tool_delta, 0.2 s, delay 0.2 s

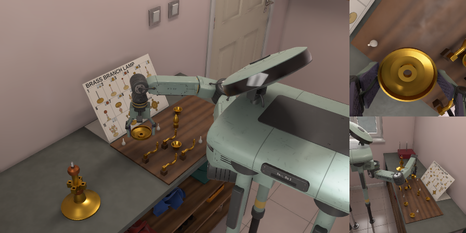R -131 970 1197, 0 100 0, 100 0 4, 93. Base. Camera 1903, 1 59 81, 100 -2 0

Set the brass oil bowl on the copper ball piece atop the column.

R410444442501500496496 B500500500
